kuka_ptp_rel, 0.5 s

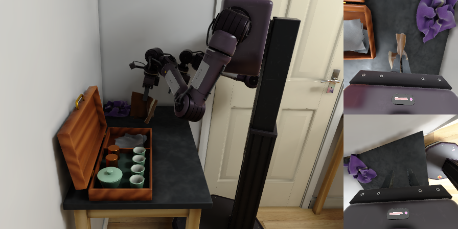R joints -24 8 -13 132 8 -92 88, 361 -168 118, 24 4 -97, -95 -17 -25, 37. L joints 17 13 -49 110 47 -108 22, 440 48 149, 20 -2 -98, 30 -95 8, 4. Torso joints 836. Base. Camera -9 1132 600, 25 -87 -41, -95 -30 6

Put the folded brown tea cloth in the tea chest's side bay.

L: PTP_REL {A1 -0.04, A2 1.94, A3 4.53, A4 2.35, A5 0.32, A6 -1.70, A7 -1.54}
L: GRIP(4.7)
